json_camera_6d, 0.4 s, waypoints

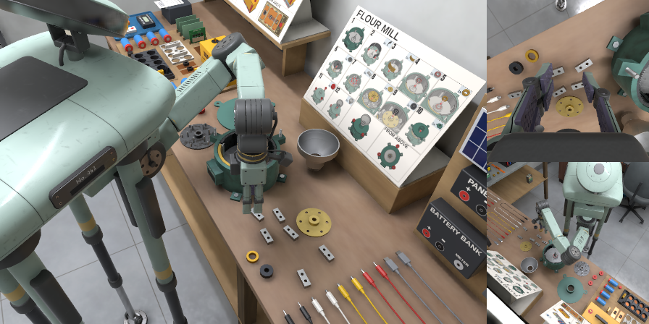R 19 84 932, 0 69 72, -7 -72 69, 44. Base. Camera 1651, 0 -70 -71
{"arm": {"position": [0.019, 0.084, 0.932], "rotation": [-0.997, 0.054, -0.050, -0.074, -0.717, 0.693], "gripper": 0.044}, "base": [0.000, 0.000, 0.000]}

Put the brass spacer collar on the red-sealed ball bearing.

{"arm": {"position": [0.022, 0.174, 0.918], "rotation": [-0.854, -0.367, 0.369, 0.520, -0.611, 0.596], "gripper": 0.044}, "base": [0.000, 0.000, 0.001]}
